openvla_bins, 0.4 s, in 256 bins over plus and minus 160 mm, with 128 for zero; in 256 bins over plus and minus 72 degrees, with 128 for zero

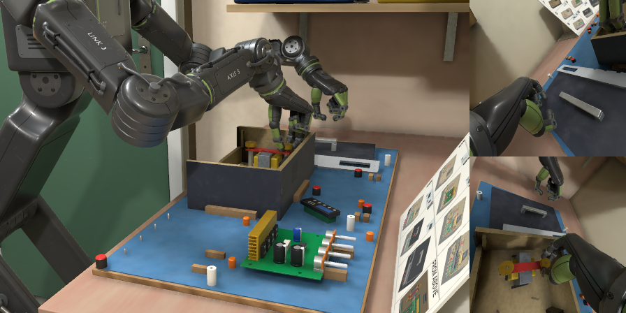R 113 -28 1122, 1 95 30, 80 -18 56, 15, tips 14 31 124, 25 61 126, 6 62 125, -9 40 60, -21 39 54. L 248 -89 1339, 12 98 16, -67 -4 74, 11, tips 18 -28 106, 18 -66 108, 6 -43 74, -10 -40 66, -22 -39 60. Base. Camera 390, -1 -96 -29

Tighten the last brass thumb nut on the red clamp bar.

128 128 128 128 136 130 1 128 128 128 128 128 128 128 128 128 128 128 127 128 129 127 128 128 128 128 128 128 30 128 128 128 128 128 128 128 128 128 128 128 128 128 128 128 128 128 128
